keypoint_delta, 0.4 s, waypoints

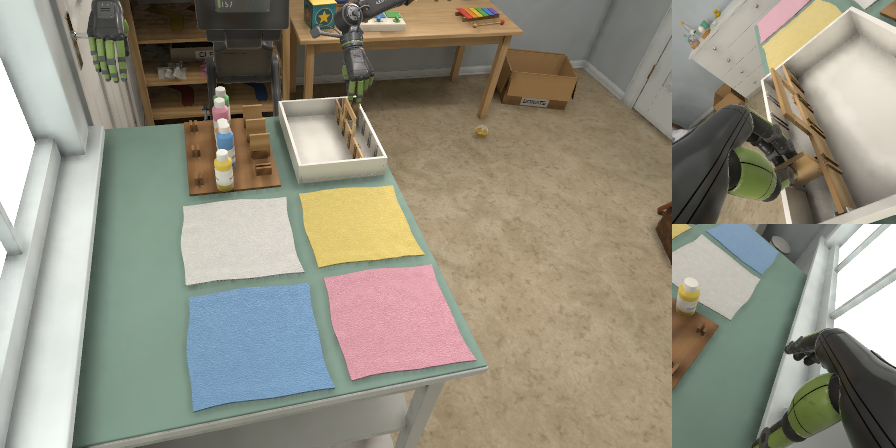R -455 620 1127, 0 100 0, 18 0 -98, 96, tips 15 -12 123, 21 106 124, 4 106 125, -13 107 122, -28 104 102. L 103 792 1323, 4 100 -7, -30 8 95, 0, tips 14 -39 124, 24 -53 125, 5 -54 126, -10 -43 56, -22 -42 51. Base. Camera 1682, 5 70 71, 100 -7 0

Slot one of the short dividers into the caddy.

R500500500500500500500500500t500500500 L500511501500501500500501500t505471486i497513494m500519488r500501500l500500500
